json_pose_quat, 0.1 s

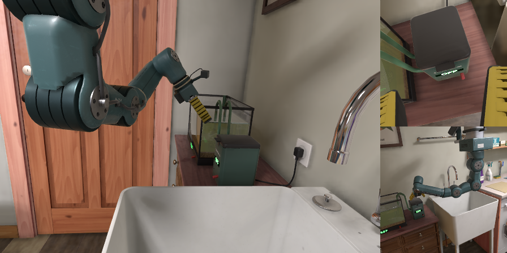R 302 412 253, 62 0 -79, -1 -100 -1, 92. Base. Camera 143 -360 426, 13 96 -26, 99 -12 7
{"arm": {"position": [0.302, 0.412, 0.253], "rotation": [0.001, -0.945, 0.004, -0.326], "gripper": 0.092}, "base": [0.000, 0.000, 0.000]}

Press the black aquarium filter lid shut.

{"arm": {"position": [0.300, 0.413, 0.254], "rotation": [0.000, -0.946, 0.004, -0.325]}}
